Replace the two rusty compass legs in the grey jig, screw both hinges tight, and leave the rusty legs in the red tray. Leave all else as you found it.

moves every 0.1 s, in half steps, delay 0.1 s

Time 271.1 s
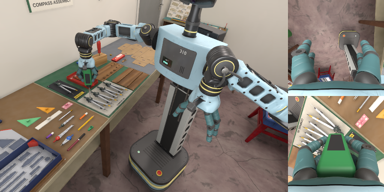C539 R435636454500600500401500484035t519475630i519526631m481524630r481477630e458587527 L553595345499600500432500573112t519566631i519434631m481434631r481566631e622574342

hold
R499514503
hold
hold
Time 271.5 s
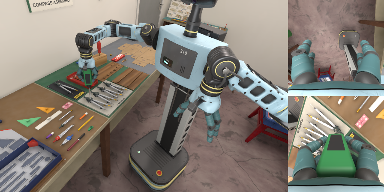C539 R435637454499600500401499484035t519475630i519526631m481524630r481477630e458588527 L553595345499600500432500573112t519566631i519434631m481434631r481566631e621574342

hold
hold
hold
R501514502
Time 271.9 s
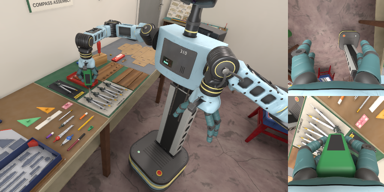C539 R435637454499600500401499484035t519475630i519526631m481524630r481477630e458588527 L553595345499600500432500573112t519566631i519434631m481434631r481566631e621574342

hold
hold
hold
hold
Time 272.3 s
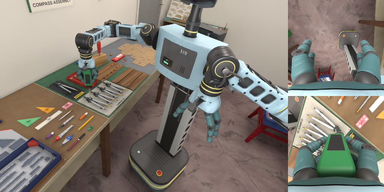C539 R435637454499600500401499484035t519475630i519526631m481524630r481477630e458588527 L553595345499600500432500573112t519566631i519434631m481434631r481566631e621574342

hold
R501514502
hold
hold
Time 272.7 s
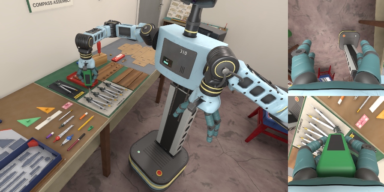C539 R435637454499600500401500484035t519475630i519526631m481524630r481477630e458588527 L553595345499600500432500573112t519566631i519434631m481434631r481566631e621574342

hold
hold
R500514504
hold
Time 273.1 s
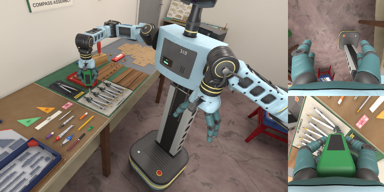C539 R435637454500600500401500484035t519475630i519526631m481524630r481477630e458588527 L553595345499600500432500573112t519566631i519434631m481434631r481566631e621574342

hold
hold
hold
R501514502
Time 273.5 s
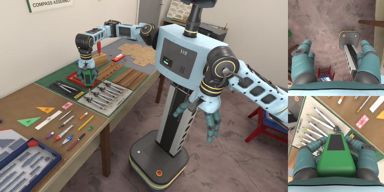C539 R435637454499600500401499483035t519475630i519526631m481524630r481477630e458588527 L553595345499600500432500573112t519566631i519434631m481434631r481566631e621574342

hold
Ri500462481m500483492r500528486
hold
hold
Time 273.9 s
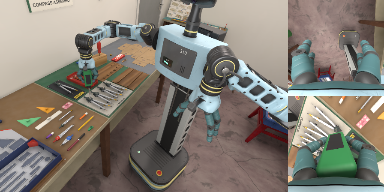C539 R435638454500600500402500481036t517474630i519526630m481512627r481482629e458588527 L553595345499600500432500573112t519566631i519434631m481434631r481566631e621574342

R500512500498498501500
R500510500498490501500
R498508501498482501500
R498504501498478501500
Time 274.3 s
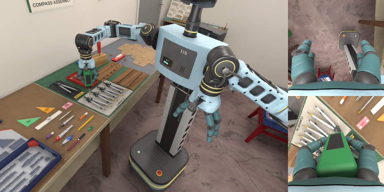C539 R435638454500600500403500475036t518475630i519526630m481511627r481482629e458588527 L553595345499600500432500573112t519566631i519434631m481434631r481566631e621574342

R498502501498476501500t501526490i500461481m500485493
R500500500498476501500
R501500502498478501500t500527489
R501498502498482501500
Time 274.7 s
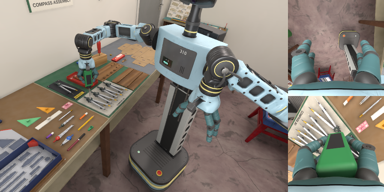C539 R435638454501600500408501462036t519475630i519527631m481511627r481482629e458588527 L552595345499600500432500573112t519566631i519434631m481434631r481566631e621574342

R501496502498484501500
R500492500498488501500t500527489m499487494
R500486500
R501478502498496501500
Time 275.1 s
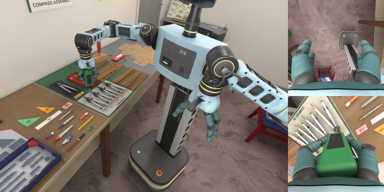C539 R435637454501600500411501455036t519475630i519527631m481511627r481482629e458588527 L552595345499600500431500573112t519566631i519434631m481434631r481566631e621574342

R504470502
R506464506
R513466520501506502500
R522474541500512500500
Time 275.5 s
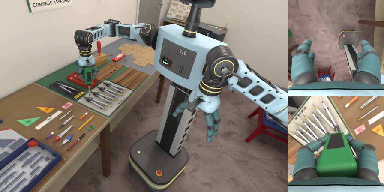C539 R435632455500600500411500454036t519475630i519527631m481511628r481482629e459586528 L552595345499600500431500573112t519566631i519434631m481434631r481566631e622574342

R535484573500522500500
R548490600500528500500
R558494620500534500500
R561498625500534500500i499460480m499487494e619376581
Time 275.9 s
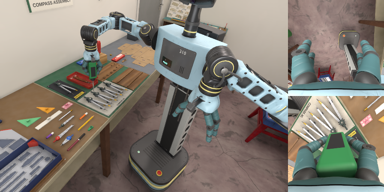C539 R442630469499600499405499468036t519476630i519527631m481511628r481482629e469571541 L552595345500600500432500573112t519566631i519434631m481434631r481566631e622574342

R555504607501530497500
R543510582501524497500
R525512550501516497500
R512512526
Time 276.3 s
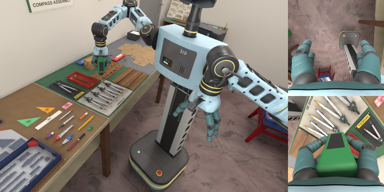C539 R449632484500600499402500482036t519476630i519527631m481511628r481482629e485557549 L553595345499600500432500573112t519566631i519434631m481434631r481566631e621574342

R504506509500504500500
hold
Rm499488495
hold
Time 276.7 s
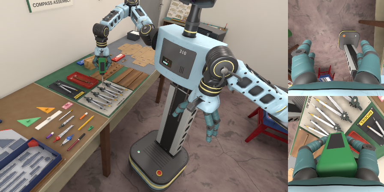C539 R450633486500600500401500484036t519476630i519527631m481511628r481482629e486557550 L552595345499600500432500573112t519566631i519434631m481434631r481566631e621574342

hold
hold
R504502500499512498500
R507506500496522498500
R509510499496526498500
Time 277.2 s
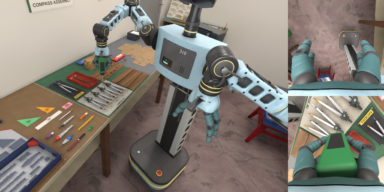C539 R450634485501600499401501489036t519476630i519527631m481511628r481483629e486557550 L552595345499600500432500573112t519566631i519434631m481434631r481566631e621574342

R506510498497520499500
R506508498500512500500i499459479r499527486
R503508498500506500500
R503506501
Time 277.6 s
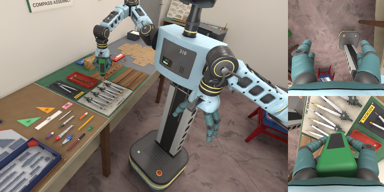C539 R451635485501600498400501498036t519476630i519527631m481511628r481482629e486557549 L552595345499600500432500573112t519566631i519434631m481434631r481566631e621574342

R503504501m499489496r499527486
hold
hold
hold
R503500501
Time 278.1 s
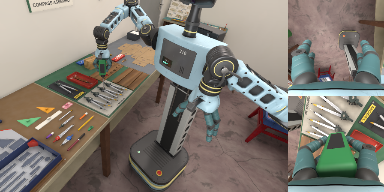C539 R451636485501600498400501499036t519476630i519527631m481511628r481482629e486557549 L552595345499600500432500573112t519566631i519434631m481434631r481566631e621574342

R503506501
R503512501
R503514501
R501514502
hold
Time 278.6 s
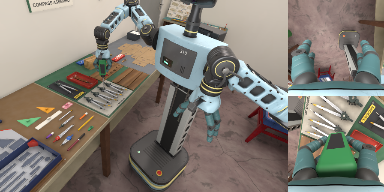C539 R451637485500600498400500499036t519476630i519527631m481511628r481483629e485557549 L553595345499600500432500573112t519566631i519434631m481434631r481566631e621574342

hold
Rt500525490i500460481m500478486r500529484
hold
hold
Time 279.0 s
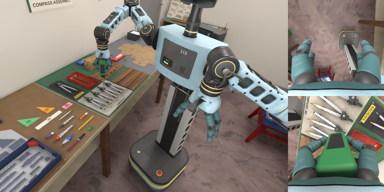C539 R451637485500600498400500499036t519475630i519527631m481510627r481482629e485557549 L553595345499600500432500573112t519566631i519434631m481434631r481566631e621574341

hold
hold
Rm500481488
hold
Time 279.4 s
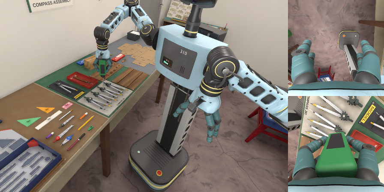C539 R451637485500600498400500499036t519476630i519527631m481509626r481483629e485557549 L553595345499600500432500573112t519566631i519434631m481434631r481566631e621574342

R501512502
hold
R501512502
hold
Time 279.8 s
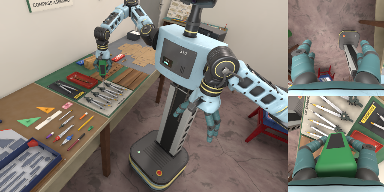C539 R451637485501600498400500499036t519476630i519527631m481509626r481483629e485557549 L553595345499600500432500573112t519566631i519434631m481434631r481566631e621574341

R499512503
hold
hold
hold
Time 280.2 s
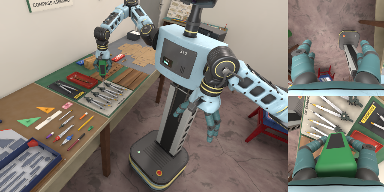C539 R451637485501600498400501499036t519475630i519527631m481509626r481483629e485557549 L553595345499600500432500573112t519566631i519434631m481434631r481566631e621574341

hold
R501512502
hold
R501512502
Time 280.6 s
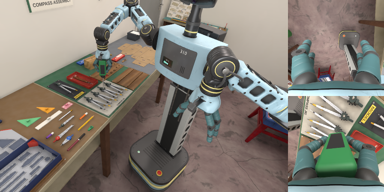C539 R451638485501600498400501499036t519476630i519527631m481509626r481483629e485557549 L553595345499600500432500573112t519566631i519434631m481434631r481566631e621574341

Rm500482489
R499512503
hold
hold
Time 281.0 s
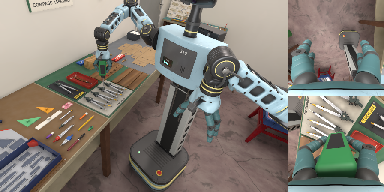C539 R451638485501600498400501498036t519475630i519527631m481509626r481483629e485557549 L553595345499600500432500573112t519566631i519434631m481434631r481566631e621574341

hold
hold
R502514503
Rm500486492r500525486
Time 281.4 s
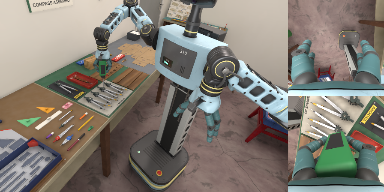C539 R451638485501600498400501496036t518475630i519527631m481507625r481485628e485557549 L553595345499600500432500573112t519566631i519434631m481434631r481566631e621574342

R501512502
Rm500484490r500526485
hold
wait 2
R499514503
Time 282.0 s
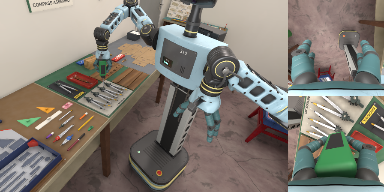C539 R451638485501600498400501496036t518475630i519527631m481507625r481485628e485557549 L553595345499600500432500573112t519566631i519434631m481434631r481566631e621574341

hold
hold
hold
R498512504499498498500
R498510504499490498500
